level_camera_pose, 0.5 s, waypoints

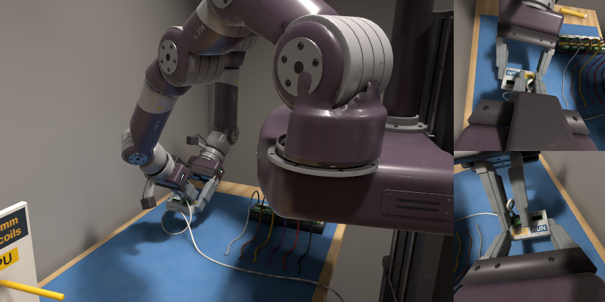R -92 428 959, -42 66 -63, -83 0 56, 74. L -86 398 937, 42 71 57, 83 -4 -56, 19. Base. Camera 493, 1 29 96, 100 -2 0
R477607490458566437417500556074 L478599484542571557583496444019 B500500500

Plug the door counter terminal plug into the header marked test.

R477606490458564436417500555064 L479601484538571559583501444000
